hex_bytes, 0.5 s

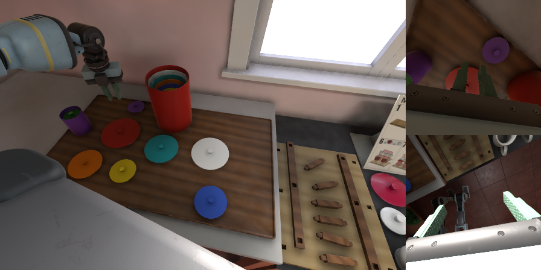R 355 226 -19, 0 100 0, 92 0 -40, 110. L -328 448 535, 0 100 0, 98 0 19, 21. Base. Head 24 52. Camera 543, 0 79 62, 100 0 0

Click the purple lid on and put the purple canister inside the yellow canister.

8008008008008008000008D0A1A94A7F98153B1D01800800800800800
